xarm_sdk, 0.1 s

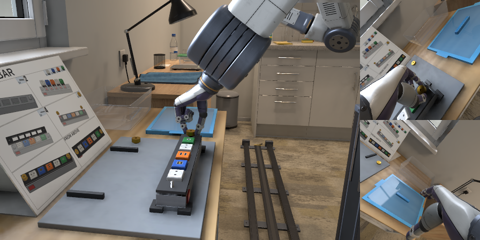R 309 -411 236, 0 0 -100, 100 0 0, 96, tips 15 -12 123, 21 106 124, 4 106 125, -13 107 122, -28 104 102. L 364 -61 76, -1 2 -100, -93 36 1, 11, tips 14 -29 125, 16 -64 126, 7 -44 70, -10 -41 62, -21 -40 56. Base. Camera 275 823 368, 13 -95 -28, -99 -14 0
right.set_servo_cartesian([309.0, -410.6, 235.8, 180.0, 0.0, 90.0])
right.set_gripper_position(850)
right.move_thumb(14.9, -12.0, 123.1)
right.move_index(21.1, 105.6, 124.2)
right.move_middle(3.9, 106.3, 125.3)
right.move_ring(-12.6, 106.7, 121.6)
right.move_little(-28.1, 104.4, 102.2)
left.set_servo_cartesian([363.7, -61.4, 75.5, 179.3, 0.7, -111.2])
left.set_gripper_position(94)
left.move_thumb(14.2, -28.7, 124.7)
left.move_index(16.1, -64.3, 125.6)
left.move_middle(6.8, -44.3, 69.9)
left.move_ring(-10.1, -41.3, 62.4)
left.move_little(-21.3, -40.1, 55.7)
base.move(0.0, 0.0, 0.0)

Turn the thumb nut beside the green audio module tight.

right.set_servo_cartesian([309.2, -410.3, 235.8, 180.0, 0.0, 90.0])
left.set_servo_cartesian([364.0, -60.7, 75.1, 179.3, 0.7, -111.2])
left.set_gripper_position(0)
left.move_thumb(11.1, -46.2, 120.6)
left.move_index(20.0, -47.8, 120.5)
left.move_middle(6.8, -44.3, 69.1)
left.move_ring(-10.2, -41.3, 62.1)
left.move_little(-21.3, -40.2, 55.2)
base.move(0.0, -0.1, 0.0)
